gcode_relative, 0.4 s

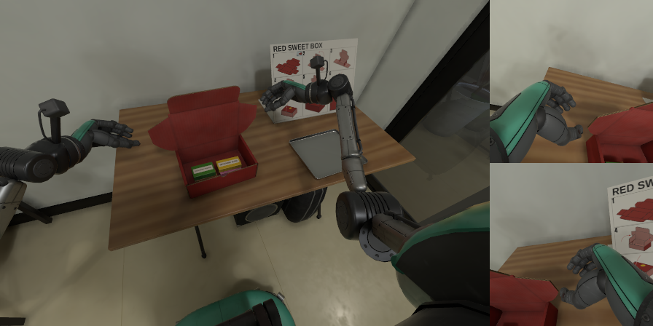R 647 -299 877, 14 78 -62, 99 -17 1, 36, tips 15 22 124, 21 73 125, 4 72 125, -12 73 122, -28 75 109. L 603 113 872, 26 -74 -61, -94 -34 1, 36, tips 15 -21 124, 21 -72 125, 4 -72 125, -12 -73 122, -28 -75 109. Base. Head -20 41. Camera 153 -28 1246, 58 -25 -77, -33 -94 6

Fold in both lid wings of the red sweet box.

T1 G91 G1 X-6.9 Y32.8 Z-0.2 A0.2 B0.4 C-2.3 S28.9
T1 M100 (thumb) 0.1 3.6 -0.1
T1 M100 (index) 0.0 -4.5 -0.2
T1 M100 (middle) 0.0 -5.1 0.0
T1 M100 (ring) 0.0 -5.4 0.0
T1 M100 (little) -0.1 -5.6 -0.2
T2 G91 G1 X-7.2 Y-21.9 Z0.0 A0.2 B0.5 C7.2 S26.6
T2 M100 (thumb) -0.4 -4.5 0.0
T2 M100 (index) 0.0 4.0 -0.5
T2 M100 (middle) 0.0 5.3 -0.1
T2 M100 (ring) 0.0 5.9 0.0
T2 M100 (little) 0.1 5.0 0.0
